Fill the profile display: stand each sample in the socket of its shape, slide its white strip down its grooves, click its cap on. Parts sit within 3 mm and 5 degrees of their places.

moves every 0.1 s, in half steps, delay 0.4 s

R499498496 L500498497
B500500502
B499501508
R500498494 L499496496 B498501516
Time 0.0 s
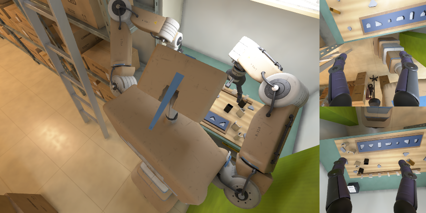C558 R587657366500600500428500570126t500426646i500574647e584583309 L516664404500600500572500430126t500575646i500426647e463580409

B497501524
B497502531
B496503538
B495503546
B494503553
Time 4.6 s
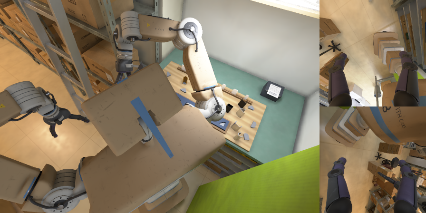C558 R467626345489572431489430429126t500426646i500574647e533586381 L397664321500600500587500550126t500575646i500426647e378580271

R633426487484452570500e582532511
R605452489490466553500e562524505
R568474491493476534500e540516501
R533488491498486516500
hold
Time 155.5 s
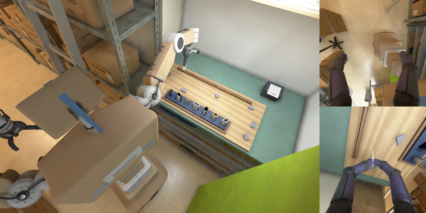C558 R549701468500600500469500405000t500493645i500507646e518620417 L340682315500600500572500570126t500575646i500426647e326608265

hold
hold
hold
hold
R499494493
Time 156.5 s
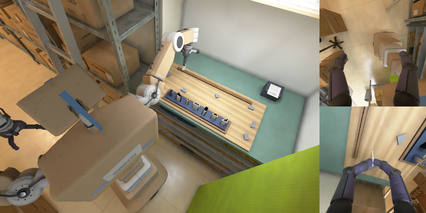C558 R549701469500600500469500405000t500493645i500507646e518619417 L340682316500600500572500570126t500575646i500426647e325608264

R449484402496518501500
R448486401494518503500
R449486399494520503500
R452494402496518501500
R452502405496516501500e447476476
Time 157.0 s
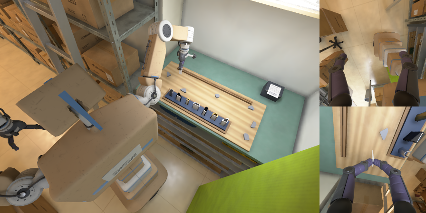C558 R538696448500600500457500410000t500493645i500507646e499601412 L339682315500600500572500570126t500575646i500426647e326608264

R459518418496512501500
R469530438496508501500
R484534463
R492530483499502501500
R499518493
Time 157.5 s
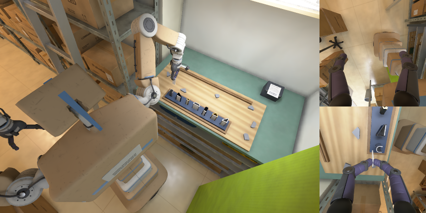C558 R525697423499600498444498417000t500493645i500507646e483594406 L339682315500600500572500570126t500575646i500426647e326608264

hold
R500498497
hold
hold
R501500499
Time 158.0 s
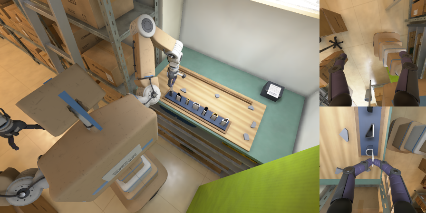C558 R523703418498600497442496419000t500493645i500507646e483596409 L340682316500600500572500570126t500575646i500426647e326608264

R500502500
R500504500
R501506499
R500506497
R500506497
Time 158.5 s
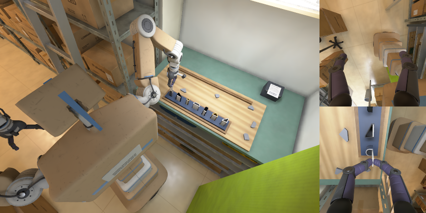C558 R522704418498600497442496419000t500493645i500507646e483597409 L340682315500600500572500570126t500575646i500426647e326608264

R500506497
R500506497
hold
hold
R500498497
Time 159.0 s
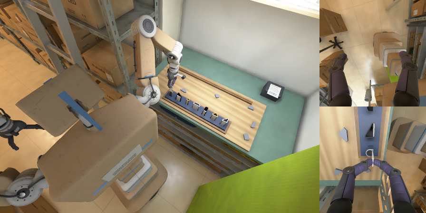C558 R522706419498600497442496419000t500493645i500507646e484598410 L340682315500600500572500570126t500575646i500426647e326608264

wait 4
R502496496
hold
hold
R501498499
hold
R500504497
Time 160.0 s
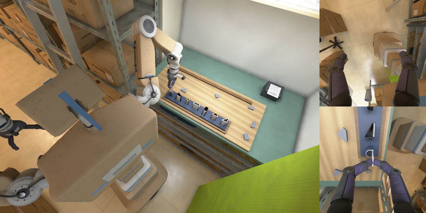C558 R522707418498600497442496418000t500493645i500507646e484599411 L340682316500600500572500570126t500575646i500426647e326608264

R502516496
R502528496
R500534497
R500534497503500500500t500507497i500490496
R502526496t500499500i500499500
